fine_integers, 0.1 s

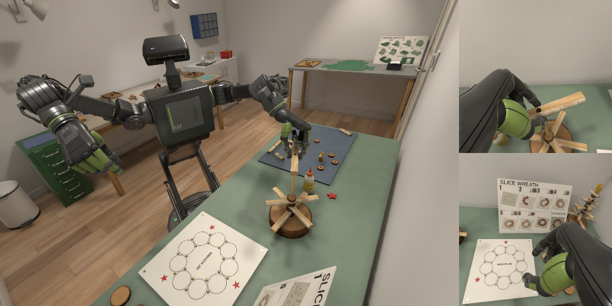R 521 -299 378, 1 43 -90, 100 -1 1, 18, tips 15 23 124, 15 70 125, 6 43 75, -10 40 66, -21 39 60. L 650 161 298, 33 -27 -90, -68 -73 -3, 8, tips 16 -30 124, 16 -60 125, 7 -44 68, -10 -42 60, -21 -40 54. Base. Camera 1044 -236 671, -76 35 -55, 47 88 -9
52090,-29942,37762,-19833,-19788,-4595,1819,1486,2348,12412,1530,6987,12531,616,4346,7472,-965,4010,6604,-2124,3932,5962,65006,16126,29822,27364,-10880,6301,752,1592,-2976,12448,1578,-6032,12544,683,-4424,6815,-986,-4186,5996,-2106,-4035,5436,0,0,0

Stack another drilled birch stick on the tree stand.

52074,-29933,37783,-19842,-19803,-4594,1788,1477,2371,12440,1514,7010,12533,611,4343,7477,-970,4009,6608,-2104,3935,5971,65024,16137,29217,27366,-10869,6319,0,1613,-3589,12294,1663,-5437,12368,680,-4425,6828,-992,-4186,5993,-2067,-4036,5447,-10,22,1
